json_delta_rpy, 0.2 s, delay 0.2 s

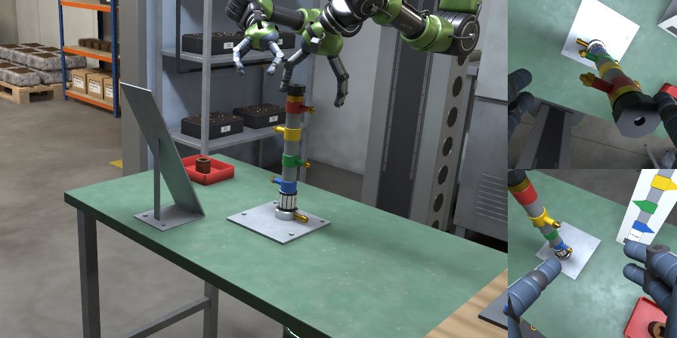R 459 -155 331, 63 44 -65, 58 -82 0, 57, tips 0 -38 146, 12 37 146, -12 36 146. L 528 81 319, 4 -10 -99, 36 -93 10, 112, tips 0 66 145, 12 -62 147, -12 -63 147. Base. Camera 1544 848 563, -70 -64 -32, -69 73 5

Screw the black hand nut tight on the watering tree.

{"right": {"position": {"x": -0.6, "y": -0.3, "z": 0.2}, "rotation": {"roll": 0.1, "pitch": -0.1, "yaw": 0.0}, "grip": 0.46}, "left": {"position": {"x": -13.0, "y": -7.7, "z": 0.1}, "rotation": {"roll": 0.1, "pitch": -0.1, "yaw": 0.0}}, "base": {"forward": -0.5, "left": -0.2, "turn_left": 0.0}}
